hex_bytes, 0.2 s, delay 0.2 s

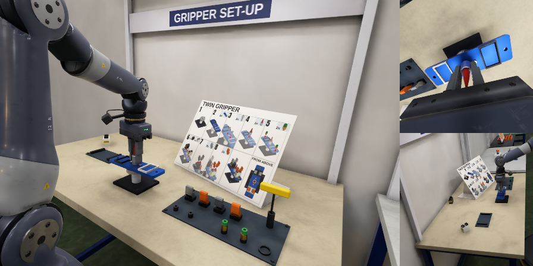R -199 276 681, -1 100 0, -77 0 63, 23. Base. Camera 373, 1 26 97, 100 -5 0

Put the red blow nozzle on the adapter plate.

8018008008017F3D08FE2800800800
